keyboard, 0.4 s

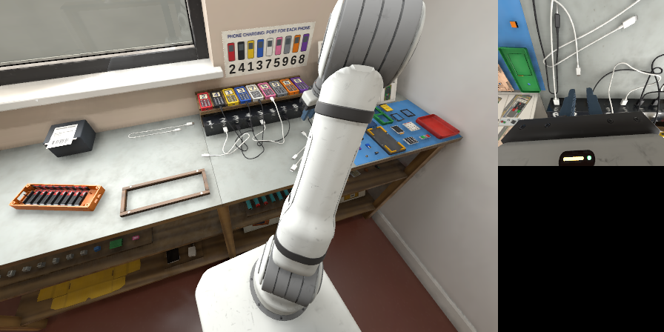R 225 477 649, -12 96 25, -91 0 -42, 21. Base. Camera 572, 0 77 64, 100 0 0

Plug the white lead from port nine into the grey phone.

> d5 f33 s3
